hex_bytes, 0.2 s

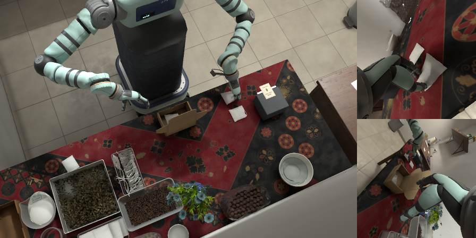R -130 1365 554, 14 94 -31, 98 -9 16, 81, tips 13 -10 103, 18 89 104, 3 90 105. L 329 1564 704, 21 98 4, -37 4 93, 22, tips 12 -17 105, 18 -53 106, 3 -51 106. Base. Camera 2318, 3 94 35, 100 -4 0

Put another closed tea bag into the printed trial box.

800800800800800800000800800800800800800800800800800800800800800800DE98067C7801800800800800819801800800800
